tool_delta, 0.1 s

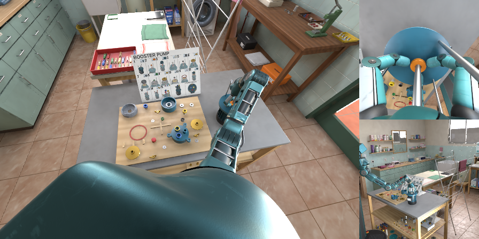R 293 586 478, 1 100 0, -2 0 -100, 39, tips 0 -30 136, 23 13 136, -23 13 136. Base. Head 34 57. Camera 737, 0 84 54, 100 0 0

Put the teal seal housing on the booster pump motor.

R500500499500500500502t500501500i502502500m499501501 B500500500
